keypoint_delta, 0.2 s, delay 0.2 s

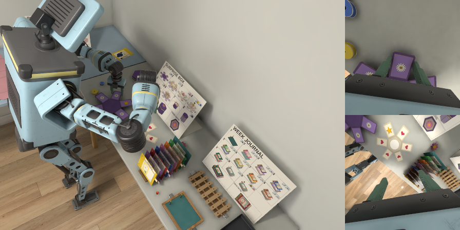R -12 946 866, 1 100 0, 100 -1 3, 83. L -218 1227 1258, 0 100 0, 98 0 -17, 57. Base. Camera 1267, 10 74 66, 99 -13 0

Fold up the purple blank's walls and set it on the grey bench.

R505472519544500512456501489 L500441500496499501505499500 B500500500
